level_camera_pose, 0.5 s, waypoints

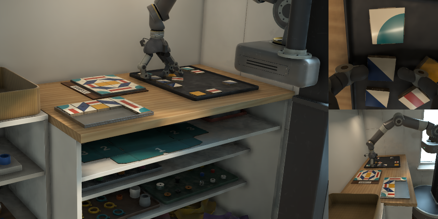R -18 485 1992, -1 100 -1, 77 1 64, 49, tips 0 -37 158, 30 124 157, 0 35 161, -30 125 157. Base. Camera 498, 1 30 95, 100 -4 0
R495621748499600499577501564049t500500500i500500500m500500500r500500500 B500500500

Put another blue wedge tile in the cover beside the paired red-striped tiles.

R496622748499600499577501564040t500505500m500495499
